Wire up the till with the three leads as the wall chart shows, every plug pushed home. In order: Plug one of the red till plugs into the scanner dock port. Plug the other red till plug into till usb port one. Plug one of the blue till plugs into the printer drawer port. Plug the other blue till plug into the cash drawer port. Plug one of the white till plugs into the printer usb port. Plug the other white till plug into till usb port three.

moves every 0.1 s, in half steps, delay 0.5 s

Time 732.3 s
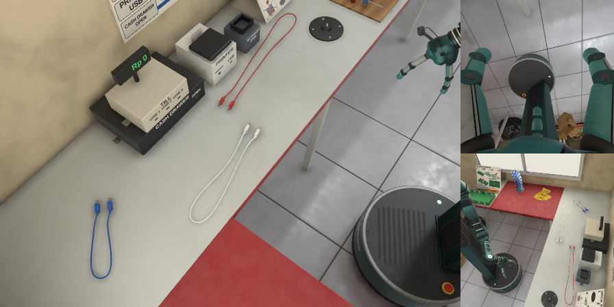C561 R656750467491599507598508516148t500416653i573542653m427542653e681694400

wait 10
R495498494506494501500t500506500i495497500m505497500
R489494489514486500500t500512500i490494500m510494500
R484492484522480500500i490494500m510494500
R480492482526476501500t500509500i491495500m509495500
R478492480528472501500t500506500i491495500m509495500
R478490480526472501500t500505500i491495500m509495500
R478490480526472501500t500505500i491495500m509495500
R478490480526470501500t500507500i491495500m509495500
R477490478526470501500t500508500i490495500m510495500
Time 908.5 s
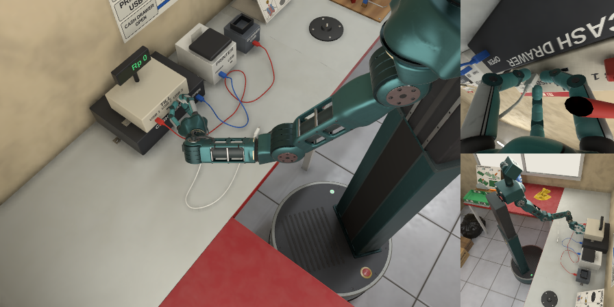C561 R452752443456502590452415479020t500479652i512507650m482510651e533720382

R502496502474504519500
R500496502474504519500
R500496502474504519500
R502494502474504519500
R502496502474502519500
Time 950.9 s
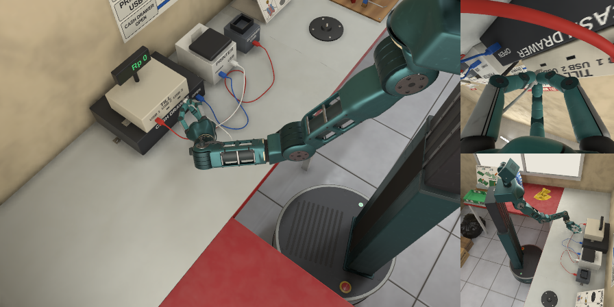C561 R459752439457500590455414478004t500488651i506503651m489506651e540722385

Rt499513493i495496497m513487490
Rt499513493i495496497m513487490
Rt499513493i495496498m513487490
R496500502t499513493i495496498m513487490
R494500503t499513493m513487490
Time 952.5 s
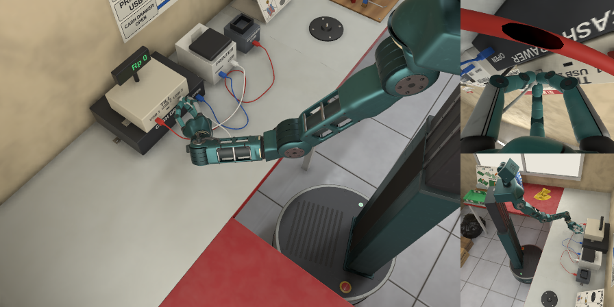C561 R455752442454501589454414477004t500488651i506503651m489506651e537719386

R491500511t499517490i492493495m518483485
R489500513t499517490i492494495m518483485
R487500514t499517490i492493495m518483485
R486498516t499517490i492494495m518483485
R486498518t499517490i492494495m518483485
R484498518t499517490i493494495m518482485
R486500516t499517490i493494495m518482485
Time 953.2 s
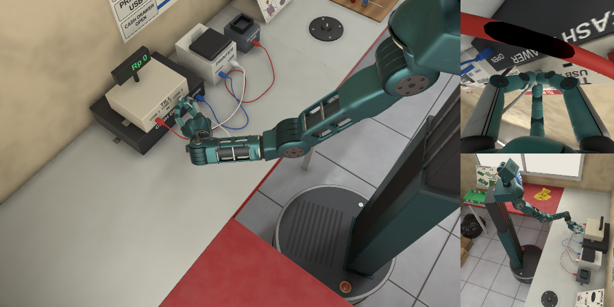C561 R455753442454501589454414477003t500488651i505503651m490506651e536719386

Rt500514492i483490487m519489488
hold
hold
Rt500515492i485491489
R495500511i486492491
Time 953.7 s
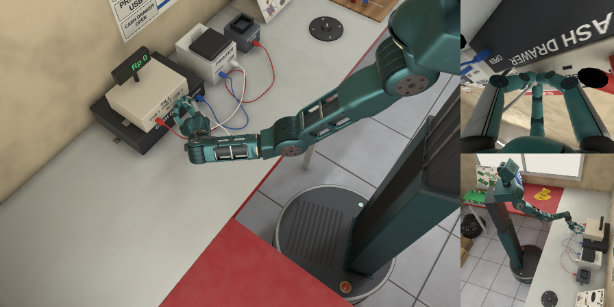C561 R454753443455501589454414477003t500488651i506503650m490506650e535718387

R500500504
R504500502t500508497i493496496m510494495
Rt500500499i500500499m501500500
Rt500499500i501500500m499500500
Rt500499499i502501499m499501499
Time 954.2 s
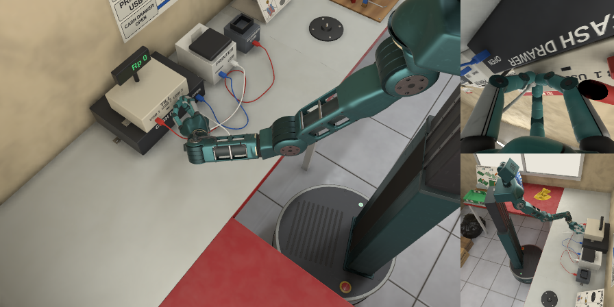C561 R453753443454501589454414477002t500488651i504502649m490506650e534717387

Rt500498500i502501500m499501500
Ri502501500m498501500
Rt500498500
Ri501501500
R502500496t500501500
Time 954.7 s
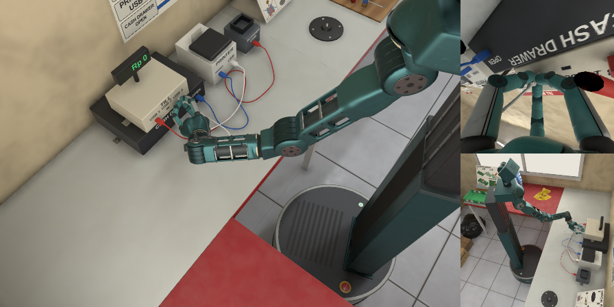C561 R453752443454501589454414477005t500486651i505503649m488507651e535718386

R503500490m501499500
R506500479t500501500i501501500
R509500469t500499501i506503502m499500501
R511498458m499501500
R514494448t500498500i506503502
R513496456t500498501i504502502m498501501
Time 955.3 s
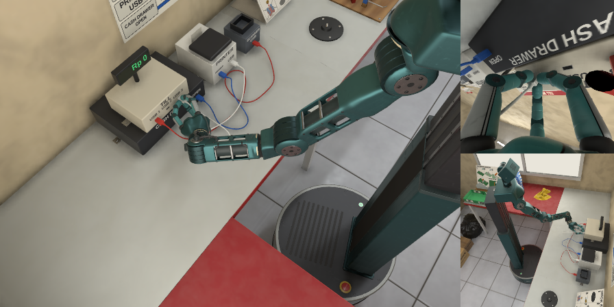C561 R454753443454501589454414477010t500484651i507504649m486508651e535718386

R507498477i503502502
Rt500498501
Rt500499500
Ri501501500
R504486498
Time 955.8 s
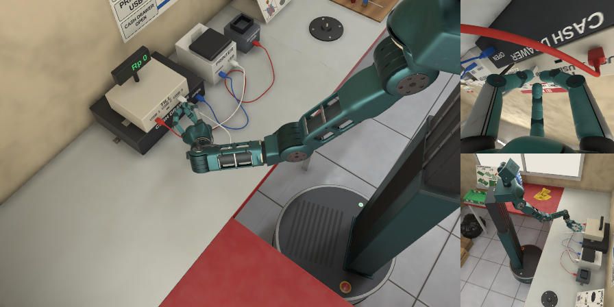C561 R456752434454501589454414477014t500484652i512507651m486508651e538720383

R509464493
R522442483t500495500i505503500m495503500
R537428472t500489500i509505500m490506500
R550426460t500486500i512507500m487507500
R559430455
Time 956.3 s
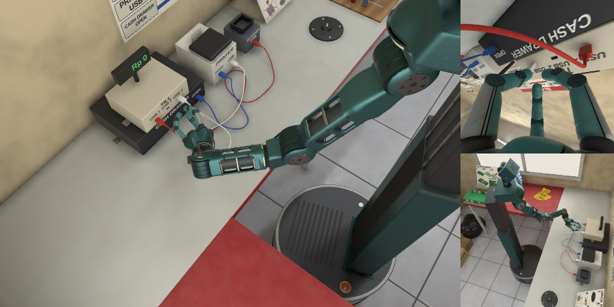C561 R457752431454501589454414477019t500482653i515509652m484509653e539721381

R556442457
R543458467
R526474481
hold
R502498498
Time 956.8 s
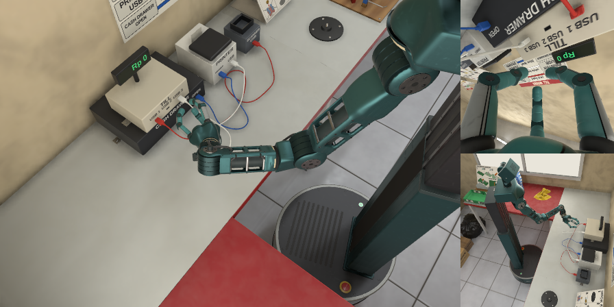C561 R464737425454502589454414478037t500472653i523513652m477513653e548726380

hold
hold
hold
hold
hold
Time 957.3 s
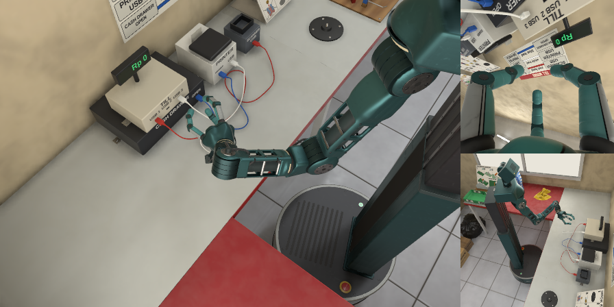C561 R474728418454501589454414478049t500467653i528516652m471517653e554728378

hold
hold
hold
hold
hold
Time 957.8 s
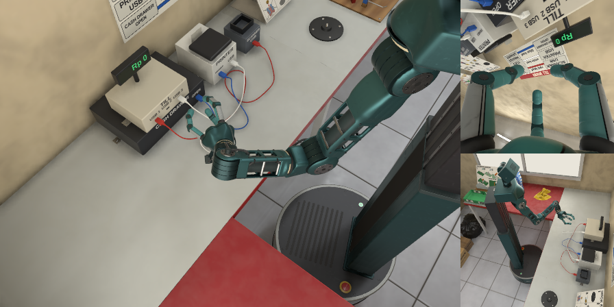C561 R474728418454501589454414477050t500467653i528516652m471517653e554728378

hold
hold
hold
hold
hold
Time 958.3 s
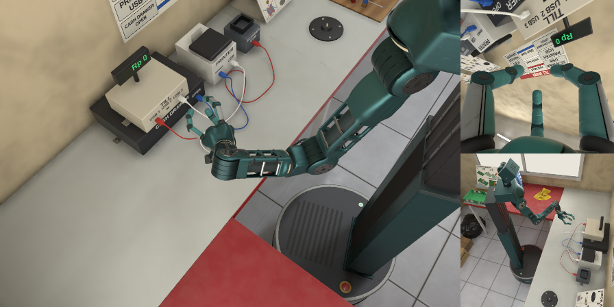C561 R474728418454501589454414477050t500467653i528516652m471517653e554728378

done
